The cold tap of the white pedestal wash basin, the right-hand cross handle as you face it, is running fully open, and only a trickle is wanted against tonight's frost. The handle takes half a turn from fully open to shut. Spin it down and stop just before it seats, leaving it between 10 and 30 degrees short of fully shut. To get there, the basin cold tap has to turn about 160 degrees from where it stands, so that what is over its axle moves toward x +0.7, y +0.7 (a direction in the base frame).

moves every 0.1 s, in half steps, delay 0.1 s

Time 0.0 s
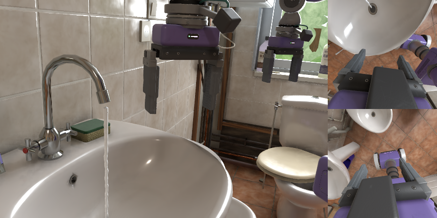C516 R591540472500600500593500536094e653460438 L508536365500600500593500536094e577450358

hold
L496498513497502506500
L488498531493506516500
L483498548490508521500
L478500558488508525500
L471506568488510528500
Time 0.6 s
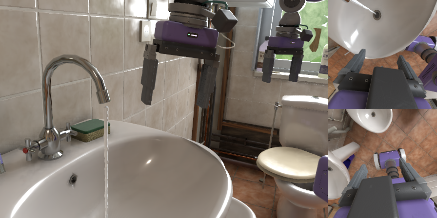C516 R591540472500600500593500536094e653460438 L505535373488599495594513532094e579449358

L467510575488510528500
L463516579487510530500
L456520583486512531500
L450524586486512531500
L444528586487512532500
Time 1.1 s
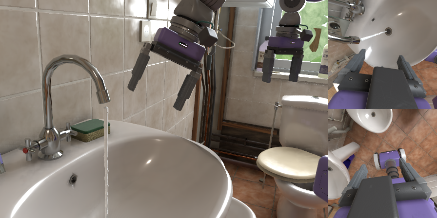C516 R591540472500600500593500536094e653460438 L495539394460590485589542518094e573451362

L440532582487512532500
L434534576486510534500
L427536569486510534500
L422538557487512532500
L419536543487512532500
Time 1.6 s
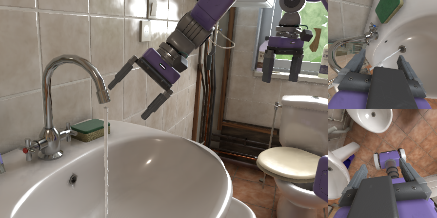C516 R591540472500600500593500536094e654460438 L477549416433572481573568502094e553461375

L418534531487510532500
L422532518486510531500e450562535
L428528507486510528500
L435522497487508527500
L445514493488508525500
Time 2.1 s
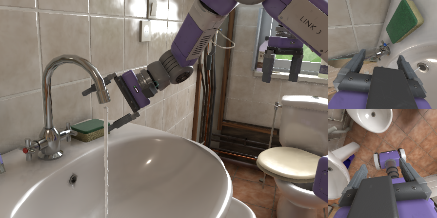C516 R591540472500600500593500536094e654460438 L457558423415549482551585487094e538478387

L465508490493506518500
L484502493
hold
hold
hold
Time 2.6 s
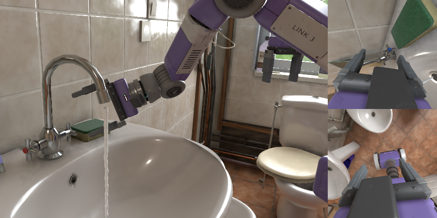C516 R591540472500600500593500536094e653460438 L451559422409539483542589482094e535484389

hold
L500500497
L499500496
hold
hold
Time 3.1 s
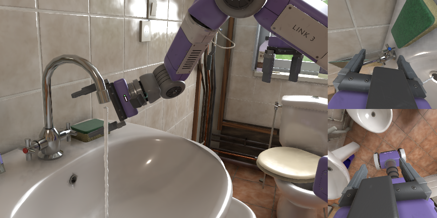C516 R591540472500600500593500536094e653460438 L451559422409539483542589482094e535483389

hold
L487502496499500501500
L476502493
L470506490
L472508491
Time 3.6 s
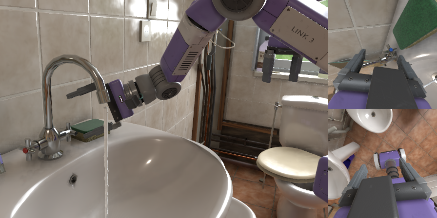C516 R591540472500600500593500536094e653460438 L447560421409538482541589481094e534485389

L477506494
L486500497
L493488499
L497476500
L493462501
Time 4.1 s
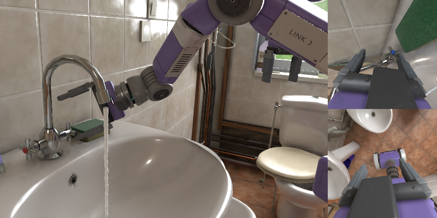C516 R590541472500600500593500536094e654460438 L443561420410539482542589481094e533487389

L486452503
L476452504
L469462505
L462468507
L460476505
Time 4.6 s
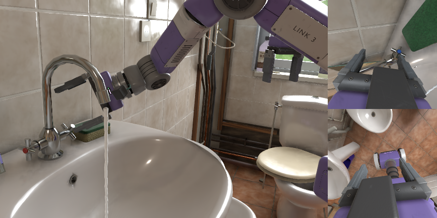C516 R591540472500600500593500536094e654460438 L442555420411542482545587482094e534484388

L463486503
L466492500
L470494498
hold
L475494497
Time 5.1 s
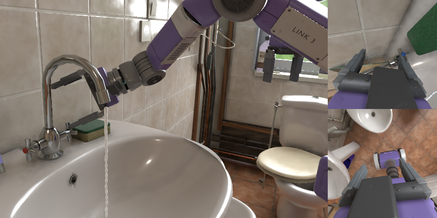C516 R591540472500600500593500536094e653460438 L439554421411542482545587481094e534485389

hold
L479494496
L499490493
L520488492
L535502488
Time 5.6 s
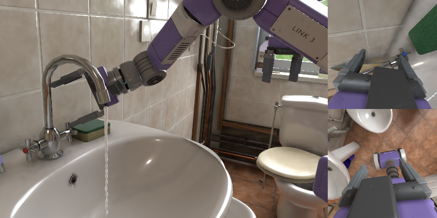C516 R590541472500600500593500536094e653460438 L439552420410540482543588481094e534484389

L537516489
L523530492
L509540497e487520501
L496532504
L489516508
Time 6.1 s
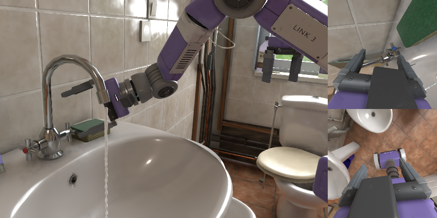C516 R590541472500600500593500536094e653460438 L446559419409538482541589481094e534484388

L489506506
L490498501
L492486500
L494478500
L490466501
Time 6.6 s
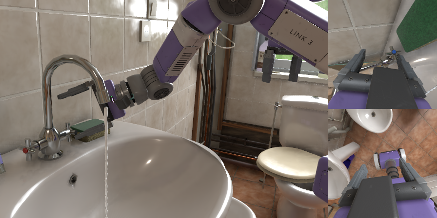C516 R590541472500600500593500536094e654460438 L443560420410539482542589481094e533486389

L484456501
L477454503
L470464504
L467468504
L467472504
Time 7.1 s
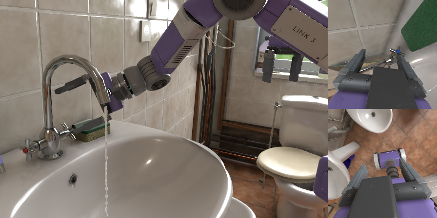C516 R591540472500600500593500536094e654460438 L442556420411543482546587482094e534485388

hold
hold
hold
hold
hold
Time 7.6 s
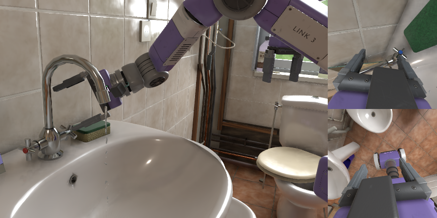C516 R591540472500600500593500536094e653460438 L441555420412543482546587481094e534485388

L492486500
L510486499
L534480503
L561476510500500506500
L578470516
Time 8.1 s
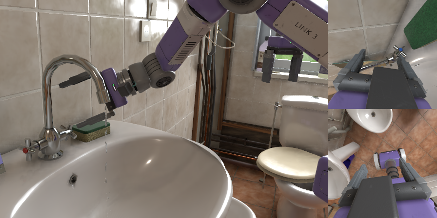C516 R591540472500600500593500536094e653460438 L446552421410539482542589481094e536482388

L580466516
L572470513
L559476512
L532488507
L510496501
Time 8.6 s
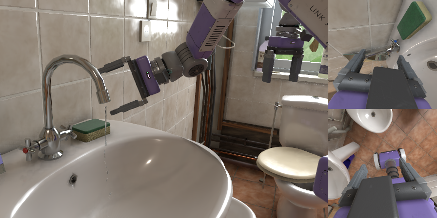C516 R591540472500600500593500536094e653460438 L465544424409538482541589481094e544471387

L500502500
hold
hold
hold
hold
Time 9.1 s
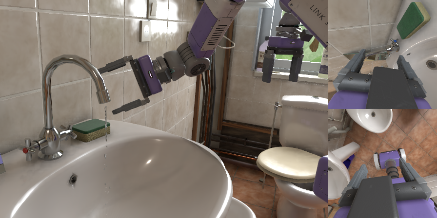C516 R591540472500600500593500536094e653460438 L465544424409538482541589481094e544471387

L500500503
hold
hold
hold
hold
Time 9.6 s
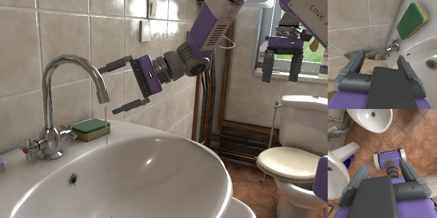C516 R591540472500600500593500536094e653460438 L465544425409538482541589481094e544471387

hold
hold
hold
hold
hold
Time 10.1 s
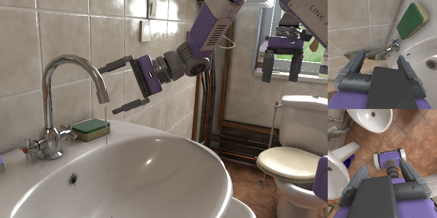C516 R591540472500600500593500536094e653460438 L465544425409538482541589481094e544471387

hold
hold
hold
hold
hold
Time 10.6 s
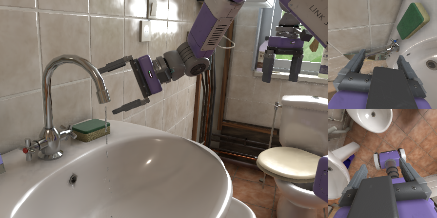C516 R591540472500600500593500536094e653460438 L465544425409538482541589481094e544471387

hold
hold
hold
hold
hold
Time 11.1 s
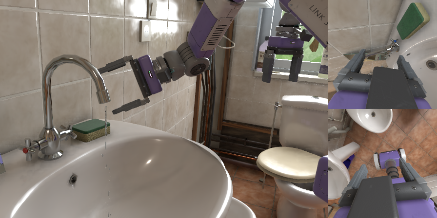C516 R591540472500600500593500536094e653460438 L465544425409538482541589481094e544471387

hold
hold
hold
hold
hold
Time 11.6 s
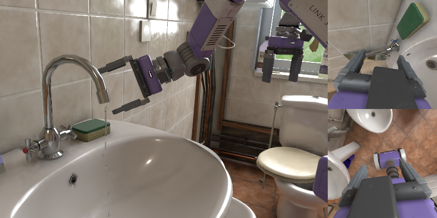C516 R591540472500600500593500536094e653460438 L465544425409538482541589481094e544471387

hold
hold
hold
hold
hold
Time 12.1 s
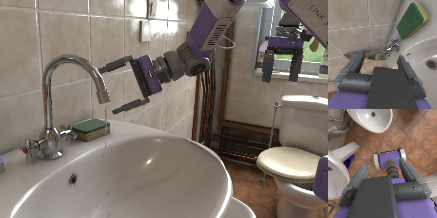C516 R591540472500600500593500536094e653460438 L465544425409538482541589481094e544471387

hold
hold
hold
hold
hold
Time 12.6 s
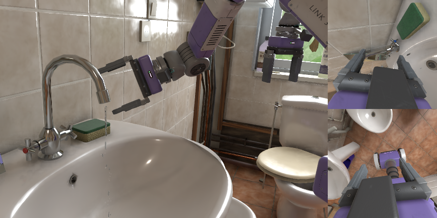C516 R591540472500600500593500536094e653460438 L465544425409538482541589481094e544471387

hold
hold
hold
hold
hold
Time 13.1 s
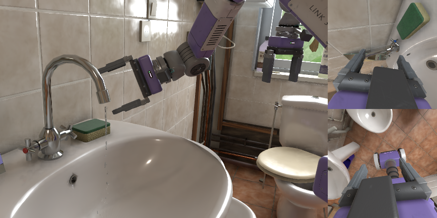C516 R591540472500600500593500536094e653460438 L465544425409538482541589481094e544471387

hold
hold
hold
hold
hold
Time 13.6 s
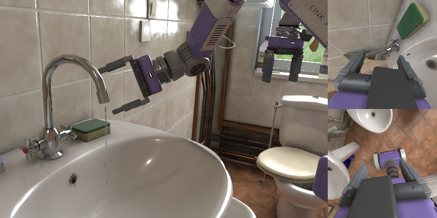C516 R591540472500600500593500536094e653460438 L465544425409538482541589481094e544471387

hold
hold
hold
hold
hold
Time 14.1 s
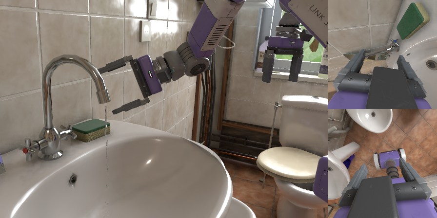C516 R591540472500600500593500536094e653460438 L465544425409538482541589481094e544471387

done
